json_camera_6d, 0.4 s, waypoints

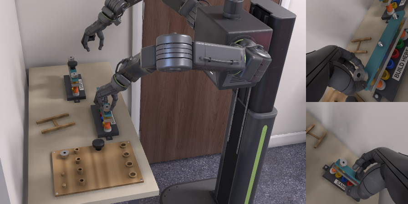R -245 -225 1546, -4 85 53, -96 11 -25, 35, tips 13 15 104, 20 63 105, 5 63 105, -8 34 55, -18 33 50. L -168 19 1357, -4 85 53, 98 15 -16, 20, tips 12 -22 104, 23 -54 105, 4 -55 105, -9 -36 47, -19 -35 43. Base. Camera 856, 4 -85 -53
{"right": {"position": [-0.245, -0.225, 1.546], "rotation": [0.270, 0.519, -0.811, -0.962, 0.111, -0.249], "gripper": 0.035, "thumb": [0.013, 0.015, 0.104], "index": [0.020, 0.063, 0.105], "middle": [0.005, 0.063, 0.105], "ring": [-0.008, 0.034, 0.055], "little": [-0.018, 0.033, 0.050]}, "left": {"position": [-0.168, 0.019, 1.357], "rotation": [0.214, -0.507, 0.835, 0.976, 0.147, -0.161], "gripper": 0.020, "thumb": [0.012, -0.022, 0.104], "index": [0.023, -0.054, 0.105], "middle": [0.004, -0.055, 0.105], "ring": [-0.009, -0.036, 0.047], "little": [-0.019, -0.035, 0.043]}, "base": [0.000, 0.000, 0.000]}

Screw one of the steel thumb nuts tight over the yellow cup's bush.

{"right": {"position": [-0.246, -0.225, 1.547], "rotation": [0.270, 0.520, -0.810, -0.962, 0.111, -0.249], "gripper": 0.035, "thumb": [0.013, 0.015, 0.104], "index": [0.020, 0.063, 0.105], "middle": [0.005, 0.063, 0.105], "ring": [-0.008, 0.034, 0.055], "little": [-0.018, 0.033, 0.049]}, "left": {"position": [-0.168, 0.018, 1.357], "rotation": [0.723, -0.339, 0.603, 0.690, 0.411, -0.596], "gripper": 0.005, "thumb": [0.017, -0.055, 0.089], "index": [0.017, -0.035, 0.097], "middle": [0.004, -0.040, 0.099], "ring": [-0.009, -0.036, 0.047], "little": [-0.018, -0.035, 0.043]}, "base": [0.000, 0.000, 0.000]}
